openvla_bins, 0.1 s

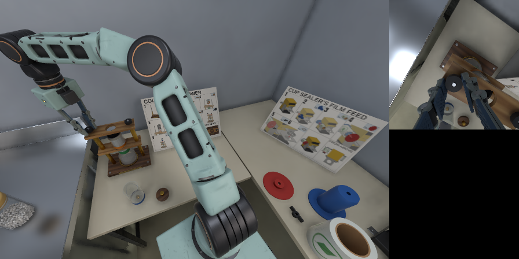R -419 -8 549, 1 70 71, 39 -66 64, 29. Base. Camera 669, 0 -70 -71

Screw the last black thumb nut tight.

128 128 128 128 158 158 35 128 128 128
